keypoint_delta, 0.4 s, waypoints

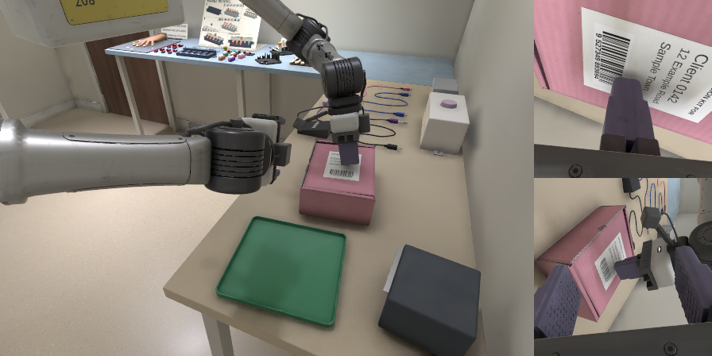R 1 268 471, 26 40 88, 11 -91 39, 80. L 177 364 580, 16 94 -30, 30 24 92, 0. Base. Camera 464, -1 58 81, 100 2 0

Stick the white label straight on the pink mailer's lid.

R501500500500501500499500500 L491506469502501504499498496 B500500500
